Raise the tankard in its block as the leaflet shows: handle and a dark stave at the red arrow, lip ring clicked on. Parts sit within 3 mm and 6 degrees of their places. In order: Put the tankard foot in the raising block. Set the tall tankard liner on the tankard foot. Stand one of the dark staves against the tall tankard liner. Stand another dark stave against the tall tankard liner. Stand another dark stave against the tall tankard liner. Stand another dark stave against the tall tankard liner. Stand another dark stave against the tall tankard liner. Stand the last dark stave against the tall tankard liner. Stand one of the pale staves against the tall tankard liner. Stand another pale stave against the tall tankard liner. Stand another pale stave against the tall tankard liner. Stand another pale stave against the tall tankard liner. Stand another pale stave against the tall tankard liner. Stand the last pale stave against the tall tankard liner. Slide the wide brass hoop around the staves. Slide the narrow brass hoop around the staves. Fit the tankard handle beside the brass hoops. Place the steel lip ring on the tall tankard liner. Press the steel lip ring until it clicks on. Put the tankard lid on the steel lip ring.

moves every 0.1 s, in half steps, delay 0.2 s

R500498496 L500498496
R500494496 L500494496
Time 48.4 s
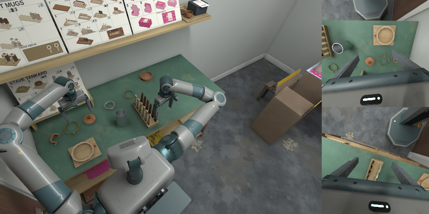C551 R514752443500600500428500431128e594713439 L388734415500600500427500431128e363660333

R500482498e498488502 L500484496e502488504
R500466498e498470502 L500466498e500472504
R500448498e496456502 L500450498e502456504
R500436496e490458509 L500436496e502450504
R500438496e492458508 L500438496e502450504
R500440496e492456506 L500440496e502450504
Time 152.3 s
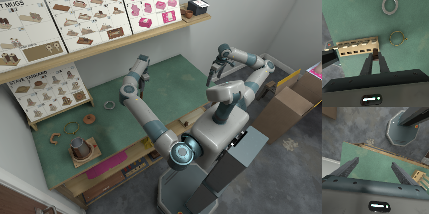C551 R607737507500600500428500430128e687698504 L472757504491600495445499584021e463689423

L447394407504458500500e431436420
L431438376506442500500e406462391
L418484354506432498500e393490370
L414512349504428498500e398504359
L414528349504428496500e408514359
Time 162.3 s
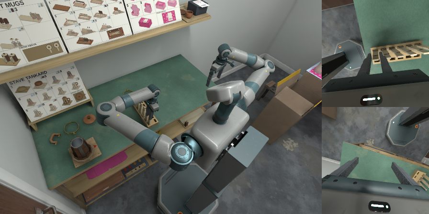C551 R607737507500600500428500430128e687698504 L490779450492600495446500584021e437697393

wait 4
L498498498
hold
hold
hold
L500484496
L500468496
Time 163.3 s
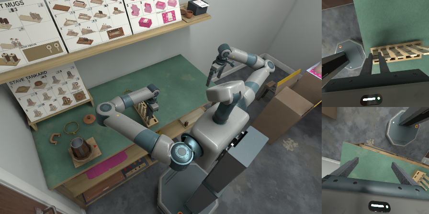C551 R607737507500600500428500430128e687698504 L490779450492600495446500584021e437697393

L500438496
L496420492500494502500
L478420471502470502500e486448465
L457436444506440502500e470454430
L435462419508414502500
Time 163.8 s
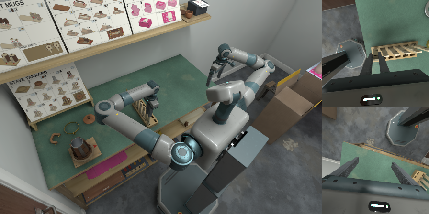C551 R607737507500600500428500430128e687698504 L489767449491599495442499581021e437689391

L423480406508400502500
L417492406508394502500
L413496415508390502500
L410496425506390504500e474502385
L406494433506390502500e482500391
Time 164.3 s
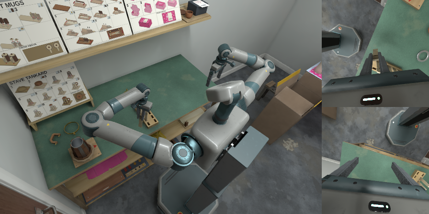C551 R607737507500600500428500430128e687698504 L473762431494600497403495523021e427686365

L403494443506392502500e486500395
L397494452506390502500e491504404
L394496462506390502500e496506422
L390496470506390504500e498504436
L389496476506392504500
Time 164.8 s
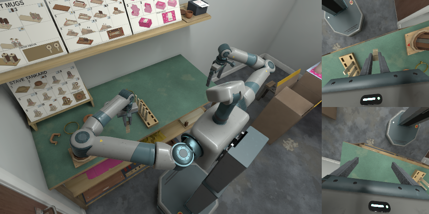C551 R607737507500600500428500430128e687698504 L451761420496600496418495443021e424687343

L389494478506392504500
L387494480506392502500
L387494480506390502500
L387496480504390502500e501504480
L389496480504390502500e501500486
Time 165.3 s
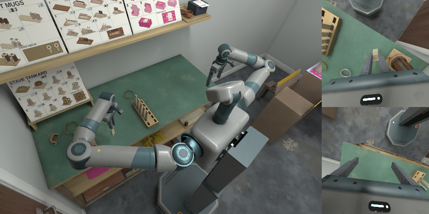C551 R607737507500600500428500430128e687698504 L427761416498600498486497401021e424688332

L389494480504392502500e501498490
L389494480504392502500e500500500
L389494480504392502500e500498504
L393496480502396502500
L406510473502414502500
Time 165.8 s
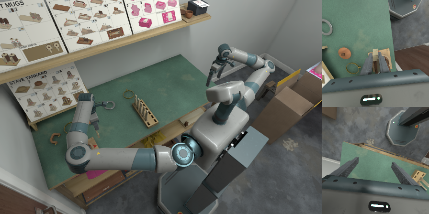C551 R607737507500600500428500430128e687698504 L403760412500600499563499422021e424688330

L424524466502438502500
L450536461502466502500
L470538464
L487526475500496502500
hold
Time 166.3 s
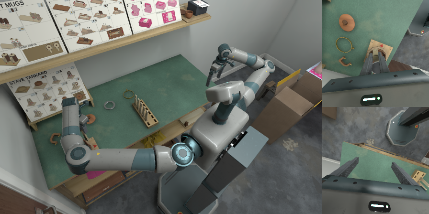C551 R607737507500600500428500430128e687698504 L387765405500600500590500457021e424691328

hold
hold
hold
hold
hold
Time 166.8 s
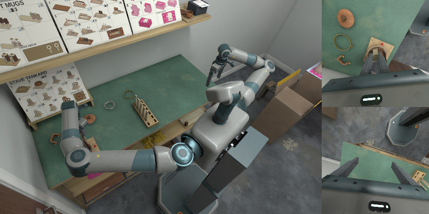C551 R607737507500600500428500430128e687698504 L386767404499600499590500457021e424692328

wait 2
L502506496500500498500
L500516492
L499522490
L497520490
L500520492502500500500
L500520494
L502520496
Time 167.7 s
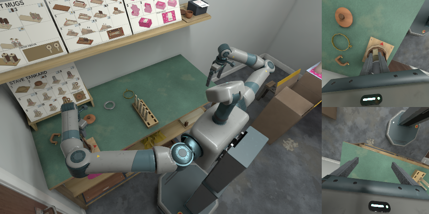C551 R607737507500600500428500430128e687698504 L386771403500600499590500457021e424694327

L502518498
L502512498
hold
hold
hold
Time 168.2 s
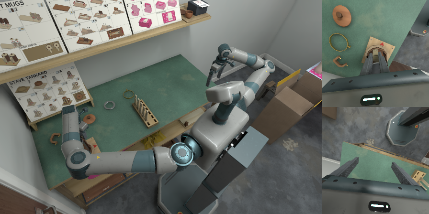C551 R607737507500600500428500430128e687698504 L386775403500600500590500457021e424696327

L500498498500500500510
L500498500500500500508
hold
hold
L502496498
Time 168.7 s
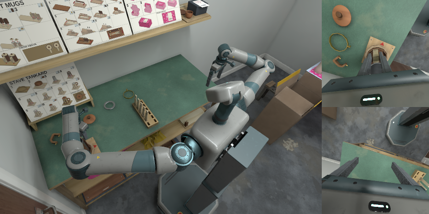C551 R607737507500600500428500430128e687698504 L386775403500600500590500457029e424696327

L502488498
L502474498
L502452500e500476506
L508434504500502500500
L539436522500506500500
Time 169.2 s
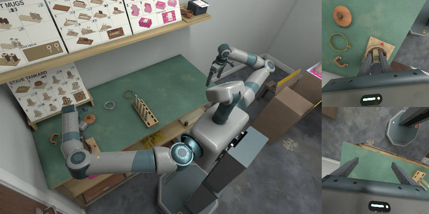C551 R607737507500600500428500430128e687698504 L386771403500600500590500457029e424695327

L577450544498512502504
L614472566498518502500
L634486577496522504500e497482550
L645498582498524502500e497482560
L649500584498524502500
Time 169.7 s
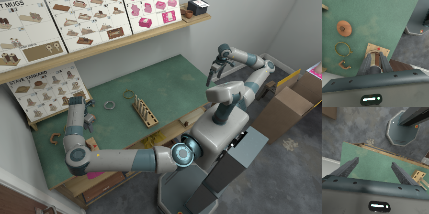C551 R607737507500600500428500430128e687698504 L402762412498600499586501449033e424689330

L649502584498522502500
L649500584498522502500
L649500582496524502500e508486610
L649500582496524500500e515484619
L649500582496524500500e523482631
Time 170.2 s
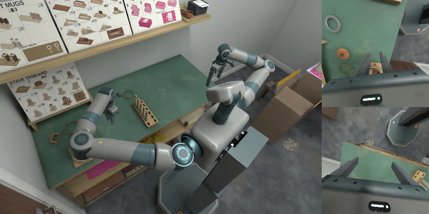C551 R607737507500600500428500430128e687698504 L434762431495600497576502435033e424686349

L647500582498524502500
L647502582498524502500
L647504582498524502500
L641510578498522500500
L628518571498520500500e559506627
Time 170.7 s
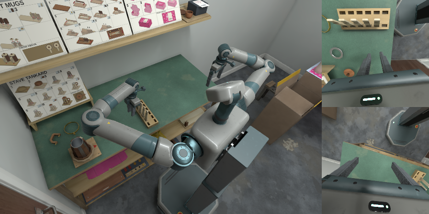C551 R607737507500600500428500430128e687698504 L466763449492600495563501422033e431683378

L593530549498514500500
L556534529500508500500
L523526509
hold
L500502498
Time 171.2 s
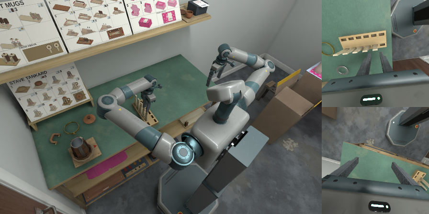C551 R608737508500600500428500430128e687698504 L485769460491599494555500416033e440686396

hold
hold
hold
hold
hold
